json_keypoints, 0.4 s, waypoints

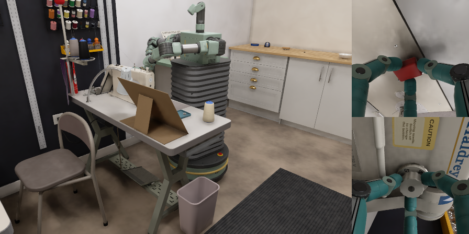R 460 -400 881, 98 15 -9, 14 -42 90, 28, tips 0 -21 147, 22 12 147, -17 10 146. L 418 -133 787, 17 3 -99, -97 -18 -17, 25, tips 0 19 145, 18 -11 146, -19 -11 146. Base. Camera 1313 1512 1384, -53 -75 -39, -82 58 1
{"right": {"points": [341.7, -417.6, 891.4, 456.4, -389.5, 859.2, 463.3, -409.5, 902.3], "thumb": [0.0, -21.0, 146.9], "index": [22.0, 11.9, 147.0], "middle": [-17.2, 10.0, 146.4]}, "left": {"points": [397.6, -136.4, 905.0, 395.8, -137.4, 783.0, 439.4, -129.3, 790.5], "thumb": [0.0, 18.7, 145.3], "index": [18.2, -10.9, 145.9], "middle": [-18.6, -10.9, 146.1]}, "base": [0.0, 0.0, 0.000]}

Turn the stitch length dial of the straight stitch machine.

{"right": {"points": [342.0, -417.8, 891.3, 457.4, -387.4, 870.5, 463.0, -412.3, 891.4], "thumb": [0.0, -10.2, 142.6], "index": [7.3, 4.0, 140.9], "middle": [-6.4, 4.2, 141.1]}, "left": {"points": [397.9, -136.3, 899.2, 403.4, -136.0, 778.4, 432.6, -130.6, 783.5], "thumb": [-1.0, 11.0, 141.8], "index": [1.9, -5.0, 138.5], "middle": [-0.4, -3.4, 136.8]}}
